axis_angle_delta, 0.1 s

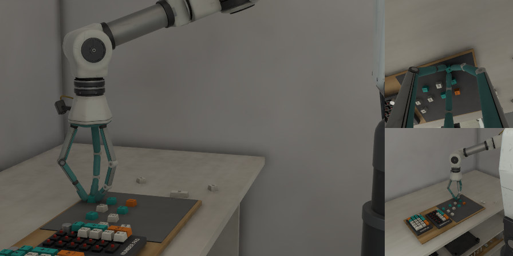R 569 -220 27, 0 0 -100, -79 -61 0, 14, tips 0 -14 199, 11 6 199, -12 7 199. Base. Camera 138 891 399, 20 -96 -20, -98 -20 1

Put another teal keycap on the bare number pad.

position: 0.1 0.0 0.2; gripper: 0.0; thumb: 0.0 0.3 -0.1; index: -0.5 -0.3 -0.2; middle: 0.6 -0.3 -0.2
base: 0.0 0.0 0.0
